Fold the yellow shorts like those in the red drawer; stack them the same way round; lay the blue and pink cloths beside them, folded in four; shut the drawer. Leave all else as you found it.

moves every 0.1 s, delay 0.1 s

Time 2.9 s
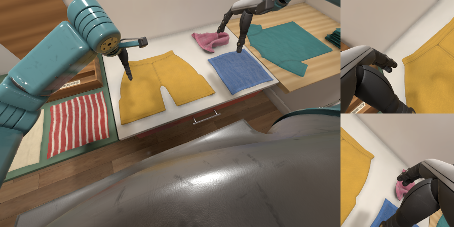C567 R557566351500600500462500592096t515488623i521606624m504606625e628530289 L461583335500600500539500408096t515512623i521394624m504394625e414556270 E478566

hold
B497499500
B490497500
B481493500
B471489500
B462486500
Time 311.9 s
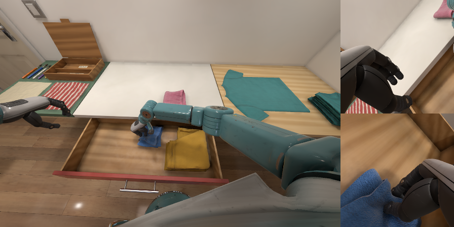C553 R464650326518598500402518502004t517532625i522551626m504550627e544581304 L405584306505599516474517405034t515477624i521429626m504429626e372546208 E483552

hold
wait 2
R500505500499501501500t503542480
R500507500499501502500t502536486i496478489m501488493
R498506500500500503500t500517495i499499499m501501497
R497505500500500503500t499509499i499503499m501504498
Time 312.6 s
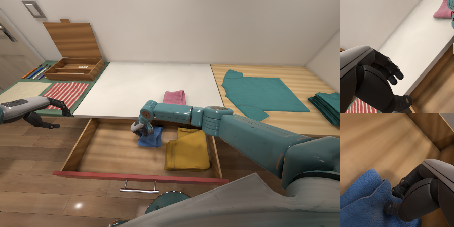C553 R463651326517599499401517502005t517531625i522551626m502550627e544582304 L405584306504599516474517405034t515477624i521429626m504429626e372546208 E483552

R496505500500500503500t498502499i499511500m501510498
R496505499500500503500t498507499i499504498m501504499
R496504499500500504500t498504498i499508498m501508499
R496502500t499506498i500503499m501504500
R496497500500500503500t499500498i500507501m500507501
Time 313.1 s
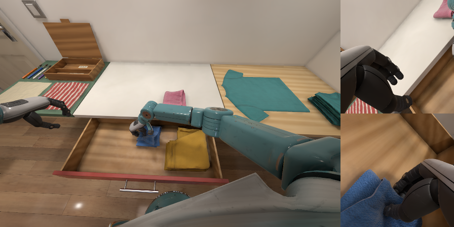C553 R461650326512599499401512502018t515529625i521562624m504562625e544582304 L405584306505599516474517405034t515477624i521429626m504429626e372546208 E483552

R496490499t500501498i500502501m500503501
R496481498500500502500t500494498i500507500m500507500
R497473497500500502500t500487499i500511500m500511500
R498470497500500502500t501485501i500513500m500512500e510489510
R500470497500500502500e510488510
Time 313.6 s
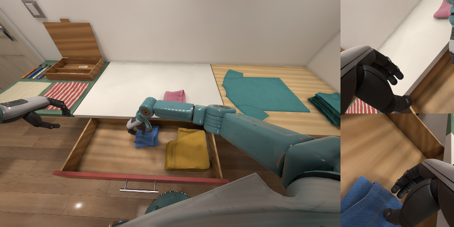C553 R459642324509600499400509502037t514522623i521573625m504573625e546581305 L405584306505599516474517405034t515477624i521429626m504429626e372546208 E483552

R501470497
R502470496500500502500
R502474497
R502478498
R502483498
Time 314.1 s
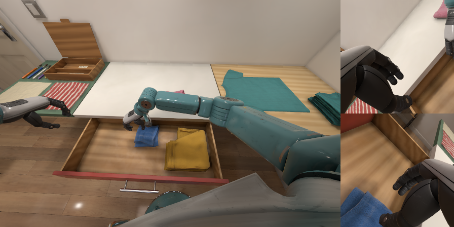C553 R460627323506600500400506502050t515514624i521579625m504579626e551576309 L405584306505599516474517405034t515477624i521429626m504429626e372546208 E483552

R502488498499500501500
R501494499
R500498500500500500500
hold
hold
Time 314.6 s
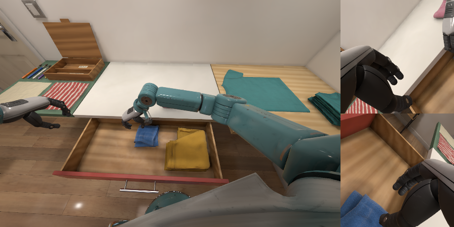C553 R460623322505600499400505502050t515514624i521579625m504579626e552574311 L405584306505599516474517405034t515477624i521429626m504429626e372546208 E483552

hold
R503492502
R507482506
R512472511
R516468515
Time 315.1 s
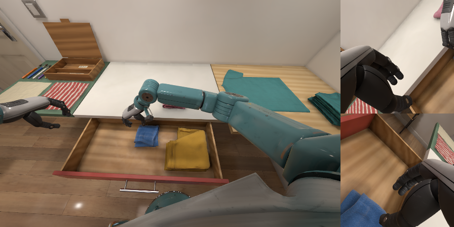C553 R462618324505600500400505502050t515514624i521579625m504579626e553573312 L405584306505599516474517405034t515477624i521429626m504429626e373546208 E483552

R518471518500501500500
R519478520
R521486523500501500500
R523491526500501500500
R524494529500501499500
